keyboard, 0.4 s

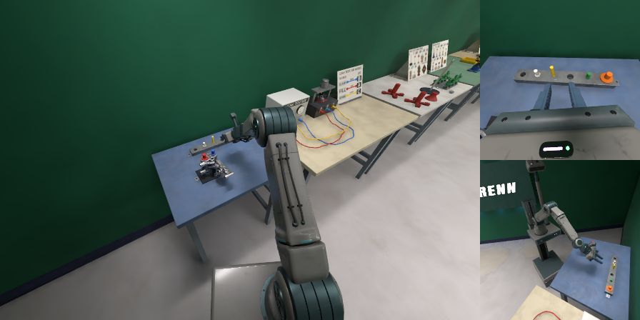R -82 600 799, -52 59 62, 77 0 64, 34. Camera 1525, 0 70 71, 100 0 0

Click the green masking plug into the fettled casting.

> d21 f32 w72 e5
